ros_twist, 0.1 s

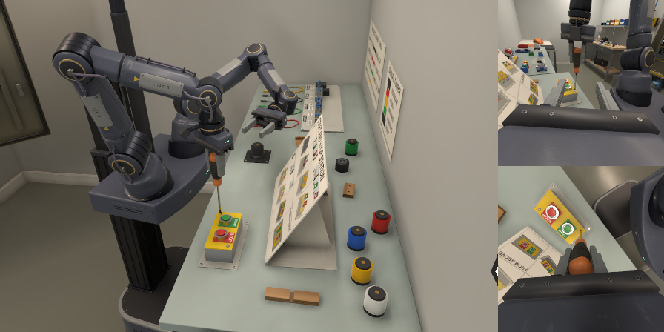R 349 -205 212, 0 -1 -100, -90 44 0, 32. L 386 12 230, -25 -97 -8, -97 25 0, 56. Base. Camera 757 -1015 769, -31 80 -52, 94 33 -4

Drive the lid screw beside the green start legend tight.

right_twist: {linear: {x: 0.000, y: -0.005, z: -0.001}, angular: {x: 0.00, y: -0.01, z: -1.78}}
right_gripper: {position: 0.000}
left_twist: {linear: {x: 0.000, y: 0.000, z: 0.000}, angular: {x: 0.00, y: 0.00, z: 0.00}}
left_gripper: {position: 0.056}
cmd_vel: {linear: {x: 0.000, y: 0.000}, angular: {z: 0.00}}
